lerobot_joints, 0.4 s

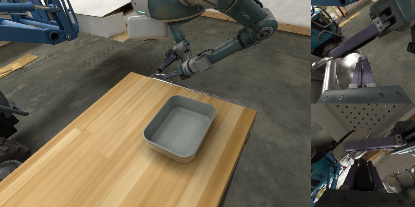R joints -44 20 -56 74 -152 -74 -172, 63 -43 901, 92 40 0, -28 64 72, 30. L joints -57 16 -30 114 -125 23 -116, 34 -38 844, 31 -76 -57, -93 -12 -35, 4. Torso joints 638. Camera 419 609 1395, -30 -66 -69, -84 53 -14
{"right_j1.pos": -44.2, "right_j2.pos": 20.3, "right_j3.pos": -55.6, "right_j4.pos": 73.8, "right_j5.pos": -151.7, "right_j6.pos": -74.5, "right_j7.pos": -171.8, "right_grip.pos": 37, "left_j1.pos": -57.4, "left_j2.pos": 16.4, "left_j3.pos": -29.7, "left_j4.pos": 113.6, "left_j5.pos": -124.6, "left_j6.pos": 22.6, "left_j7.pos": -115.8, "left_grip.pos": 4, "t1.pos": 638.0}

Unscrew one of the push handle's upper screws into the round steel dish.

{"right_j1.pos": -40.1, "right_j2.pos": 23.3, "right_j3.pos": -64.2, "right_j4.pos": 73.9, "right_j5.pos": -143.7, "right_j6.pos": -77.3, "right_j7.pos": -135.9, "right_grip.pos": 0, "left_j1.pos": -57.4, "left_j2.pos": 16.5, "left_j3.pos": -29.9, "left_j4.pos": 113.6, "left_j5.pos": -124.4, "left_j6.pos": 22.2, "left_j7.pos": -116.1, "left_grip.pos": 0, "t1.pos": 638.2}
